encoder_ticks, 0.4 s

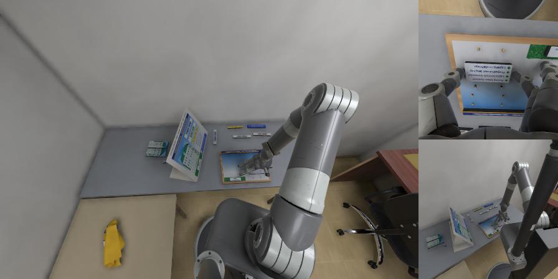R joints 4 56 6 117 -38 10 -80, 488 10 40, 0 0 -100, -38 92 0, 105, tips 0 -66 176, 30 110 167, 0 63 178, -30 111 167. Torso joints 982. Base. Camera 7 180 989, 53 19 -83, 33 -94 0
2099,2686,2117,3383,1613,2160,1133,105,0,-66,176,30,110,167,0,63,178,-30,111,167,982,0,0,2048

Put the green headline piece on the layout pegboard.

2100,2682,2119,3385,1613,2162,1132,113,0,-69,176,30,122,159,0,68,178,-30,124,158,982,0,0,2048
